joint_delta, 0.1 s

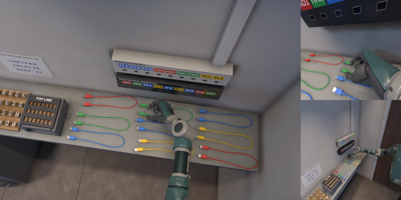R joints 38 36 -31 55 96 -48 -7, 668 -229 895, 0 71 -71, 100 0 0, 14, tips 15 26 124, 15 66 125, 6 44 74, -10 40 66, -21 39 60. Torso joints 790. Base. Camera 245 -295 2076, 38 5 -93, 14 -99 0

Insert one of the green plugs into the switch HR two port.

R498482493490487519509501t500500500i500501500m500500499r500500500l500500500 B500500500
